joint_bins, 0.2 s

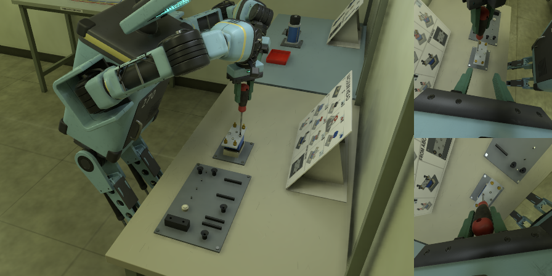R joints 144 6 -106 94 122 -77 123, 417 41 232, -1 1 -100, -68 -73 0, 33. L joints 116 72 -76 123 126 -71 -39, 387 205 262, 0 -66 -75, -100 0 0, 46. Torso joints 438. Base. Camera 694 -1068 856, -28 77 -57, 94 35 1

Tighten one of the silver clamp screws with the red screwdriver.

136 126 119 127 137 136 182 1 128 128 128 128 128 128 128 108 128 128 128 128
